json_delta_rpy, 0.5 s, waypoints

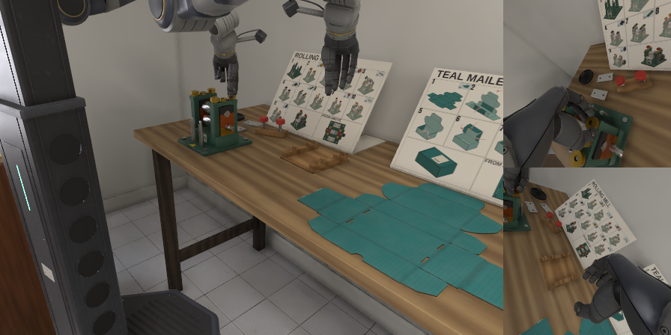R 375 -374 247, 0 0 -100, 94 35 0, 44, tips 15 17 124, 22 76 126, 4 76 126, -13 76 121, -27 78 109. L 440 -23 178, 0 0 -100, -81 -59 0, 18, tips 15 -30 124, 24 -63 125, 6 -63 126, -10 -40 61, -21 -40 55. Base. Camera -405 -717 411, 74 54 -41, 59 -81 0

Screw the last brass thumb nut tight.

{"right": {"position": {"x": 0.1, "y": 0.0, "z": 0.1}, "thumb": {"thumb_x": 0.2, "thumb_y": -0.2, "thumb_z": 0.0}, "index": {"index_x": 0.0, "index_y": 0.6, "index_z": 0.0}, "middle": {"middle_x": 0.0, "middle_y": 0.1, "middle_z": 0.0}, "little": {"little_x": -0.1, "little_y": 0.1, "little_z": 0.0}}, "left": {"position": {"x": 0.8, "y": 0.0, "z": -1.7}, "rotation": {"roll": -0.3, "pitch": 0.4, "yaw": -44.2}, "grip": 0.02, "thumb": {"thumb_x": 0.9, "thumb_y": -14.9, "thumb_z": -3.9}, "index": {"index_x": -1.4, "index_y": 5.3, "index_z": -1.7}, "middle": {"middle_x": -0.5, "middle_y": 8.5, "middle_z": -3.0}, "ring": {"ring_x": 0.1, "ring_y": -1.0, "ring_z": -3.7}, "little": {"little_x": -0.3, "little_y": -0.5, "little_z": -2.6}}}
